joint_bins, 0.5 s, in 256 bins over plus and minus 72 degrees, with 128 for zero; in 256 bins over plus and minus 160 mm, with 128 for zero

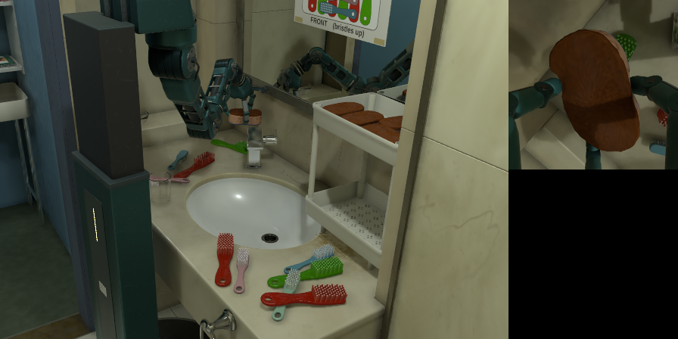R joints -36 34 91 -16 -73 -154, 560 321 150, 20 19 -96, -96 -15 -23, 79, tips 0 -47 152, 43 25 153, -41 24 153. Torso joints 665. Base. Camera -634 -1217 855, 57 70 -43, 78 -63 3

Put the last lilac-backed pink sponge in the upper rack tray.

136 124 155 123 109 122 107 128 128 129 128 128 128 127 129 128 128 128 128 128
